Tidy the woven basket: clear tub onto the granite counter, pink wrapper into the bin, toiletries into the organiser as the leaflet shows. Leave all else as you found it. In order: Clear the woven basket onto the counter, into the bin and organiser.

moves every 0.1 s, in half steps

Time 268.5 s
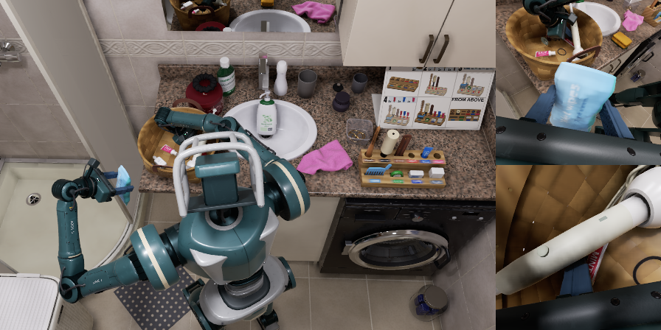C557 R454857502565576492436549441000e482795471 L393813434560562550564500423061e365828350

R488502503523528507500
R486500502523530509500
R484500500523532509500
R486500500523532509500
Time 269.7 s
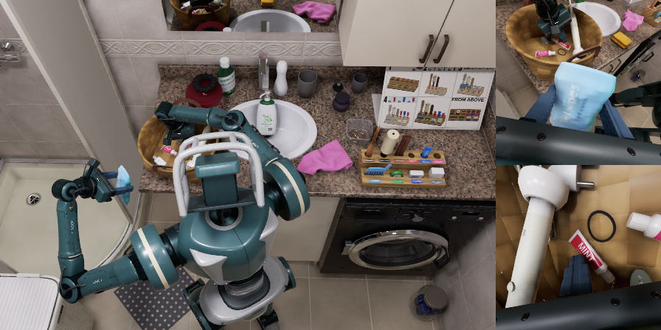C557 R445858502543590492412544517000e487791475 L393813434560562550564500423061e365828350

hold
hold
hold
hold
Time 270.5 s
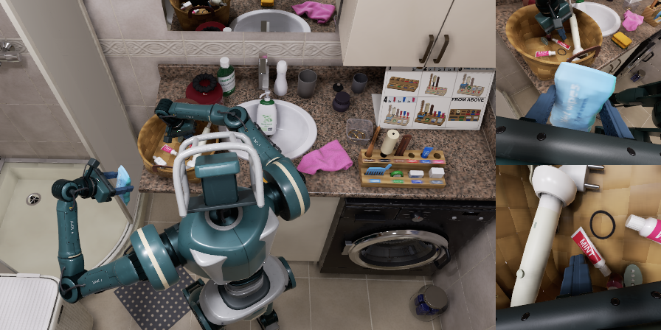C557 R443854503539592495408539506000e489788477 L393813434560562550564500423061e365828350

R487490511493460523500
R485490510493462523500
R489494507496476514500
R498498502
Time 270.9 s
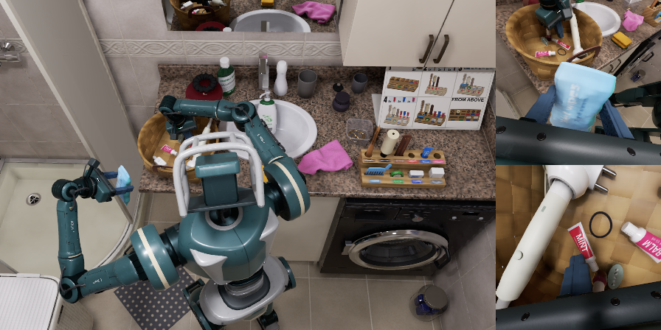C557 R441853505528596498405527483000e495786480 L393813434560562550564500423061e365828350

R500500500500498500500
R500500500
R500502500500498502531
R496504502497492508500
R493504505497484512500
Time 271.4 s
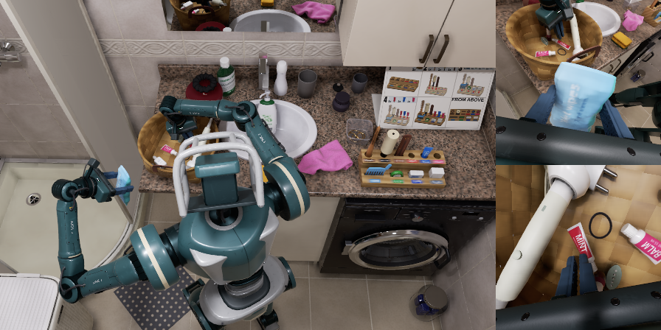C557 R440853505525597498405524480010e496786481 L393813434560562550564500423061e365828350

R493504505496478514500
R491506505496476516500
R491506505496478516500
R491508505496478516500
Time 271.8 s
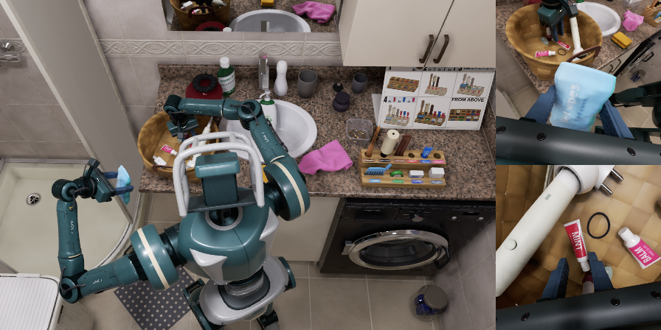C557 R439854506515599499408514464031e500786482 L393813434560562550564500423061e365828350

R496510504497484510500
R500514502497492506500
R500516502500498502500
R502520500
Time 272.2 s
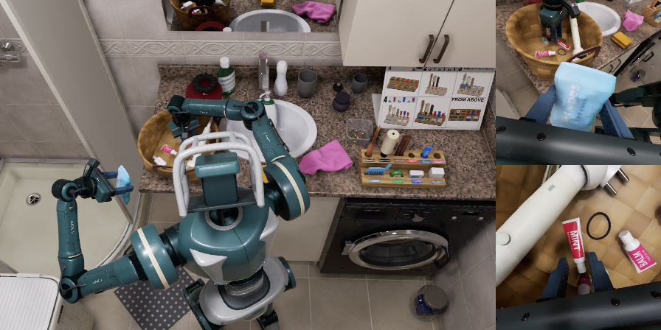C557 R438857506510599498410508456031e502788483 L393813434560562550564500423061e365828350

R502520500
R502518500
hold
R500504500
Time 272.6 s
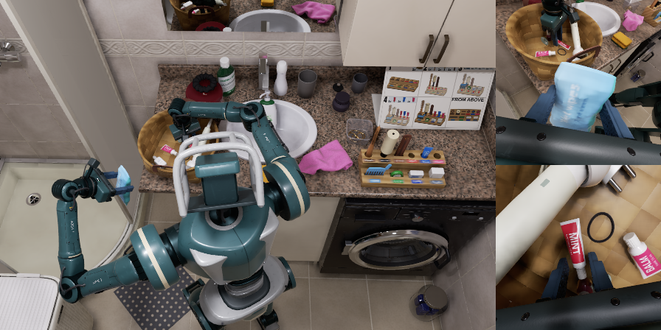C557 R438861506510599498410509457031e502790483 L393813434560562550564500423061e365828350

hold
hold
R500500498500500500497
R500500498500500500496
hold
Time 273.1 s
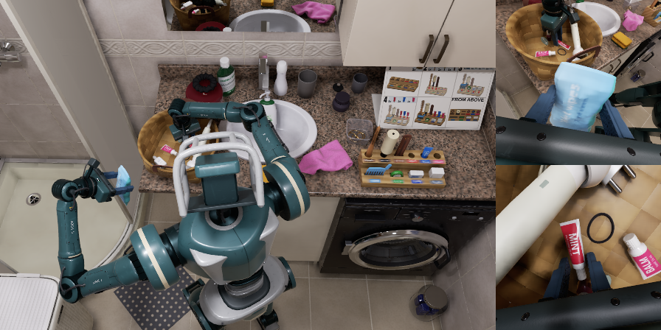C557 R438861506510599498410509456027e502790483 L393813434560562550564500423061e365828350

R500500502500500500497
hold
R500500500500500500497
hold
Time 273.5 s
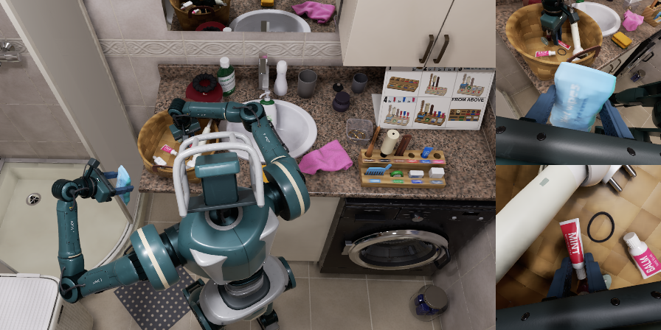C557 R438861506510599498410509457021e502790483 L393813434560562550564500423061e365828350

R500500500500500500497
hold
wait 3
R500498498
R500486498500504500500
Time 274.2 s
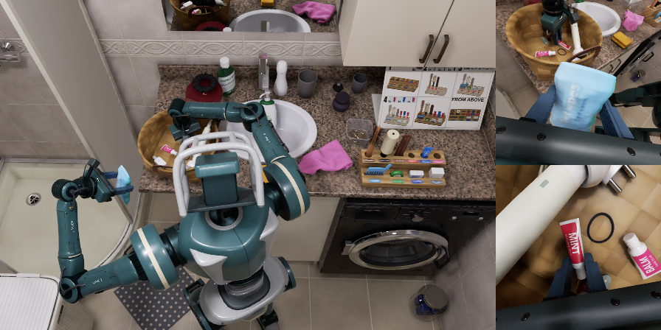C557 R438861506510599498410509457020e502790483 L393813434560562550564500423061e365828350

R502476500502512500500
R502478502504534500500
R502484500506554501500
R502490500508562501500
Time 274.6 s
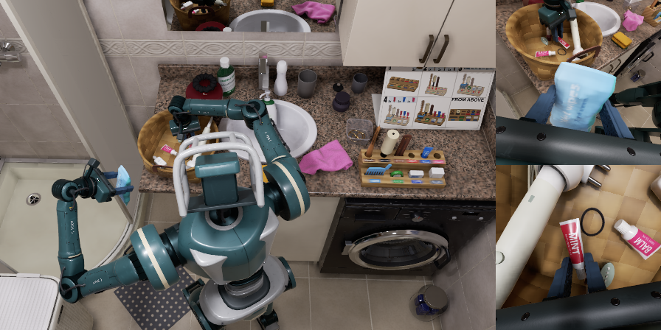C557 R439856506509600499402509485020e504787484 L393813434560562550564500423061e365828350

R504492500508564499500
R504492500508564499500
R506494503508564497500
R506496503508566497500
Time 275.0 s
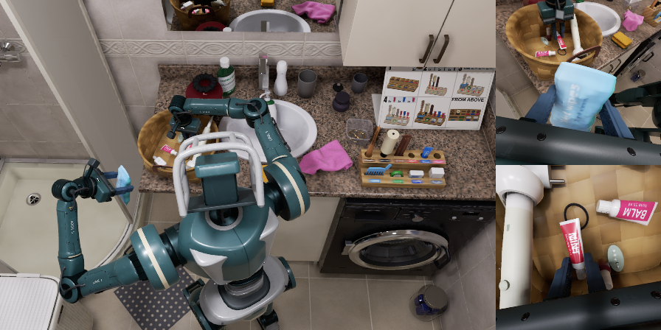C557 R440855507510599502406509533020e505786484 L393813434560562550564500423061e365828350

R506498501506564497500
R508498501507564495500
R508500501507564495500
R508502501505564495500e492492499
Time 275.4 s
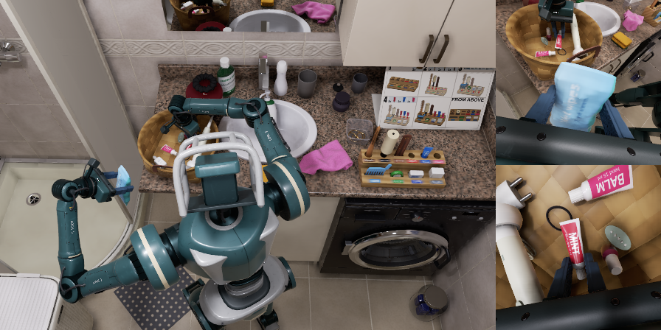C557 R441855507513599501432508573020e504786484 L393813434560562550564500423061e365828350

R508504501502562496500e492496499
R506506503502550496500
R506510501500534498500
R504514500500518498500
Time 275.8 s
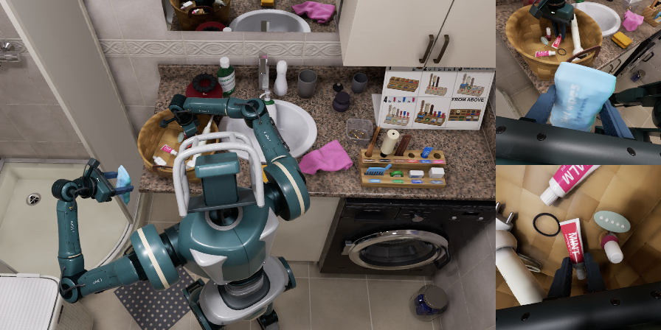C557 R443856507515599498460508591020e503786484 L393813434560562550564500423061e365828350

R502516500
R500518498
R500516500
hold
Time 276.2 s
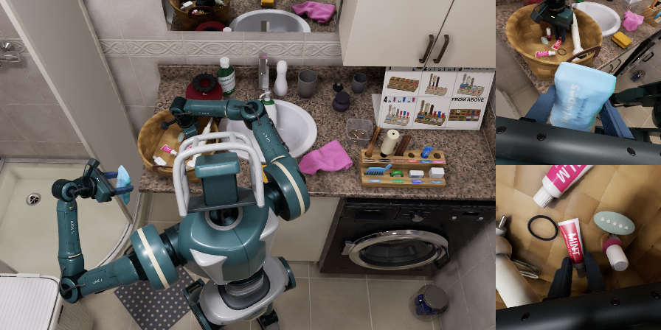C557 R443860507516599498461508592020e503788483 L393813434560562550564500423061e365828350

hold
R500500500
hold
R500500500500500500512
hold
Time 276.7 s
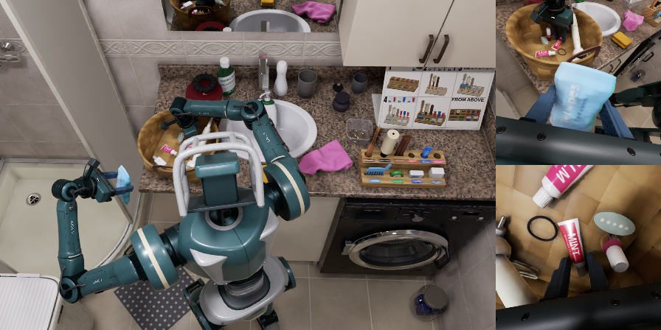C557 R443860507516599498461508592031e503788483 L393813434560562550564500423061e365828350

hold
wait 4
R496502500502500500500
R492502497504500498500
R493502495506498497500
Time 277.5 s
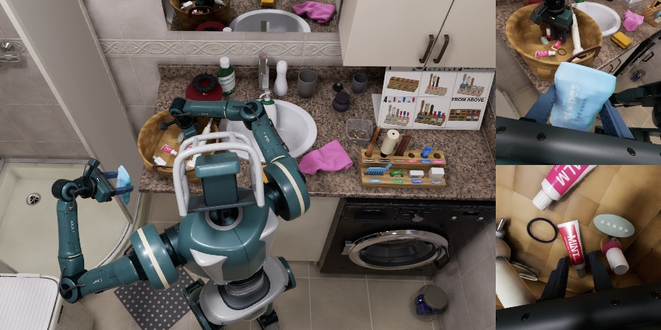C557 R442860507516599499461507592032e502788483 L393813434560562550564500423061e365828350

R493502495
R493502495504498498500
R492502497506500499500
R492500497506500499500
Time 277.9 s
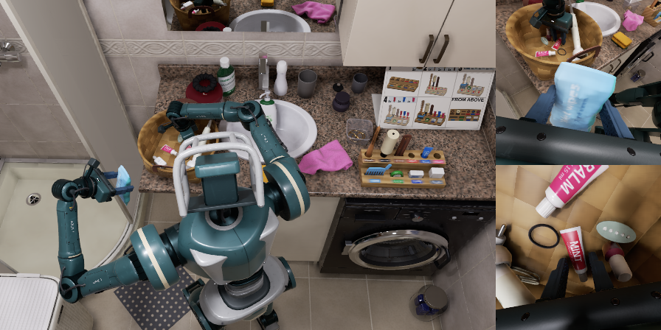C557 R440861506517598503460504592032e500787482 L393813434560562550564500423061e365828350

R492500497504498496500
R492502497504498496500
R491502495506498497500
R493502495
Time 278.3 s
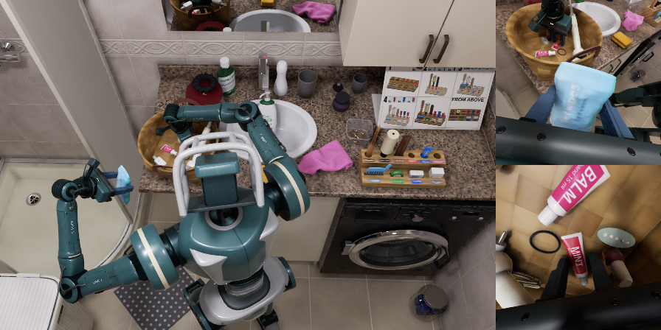C557 R438861505519598507459501591032e498787481 L393813434560562550564500423061e365828350

R494502497504500498500
R496506500
R498506500
hold
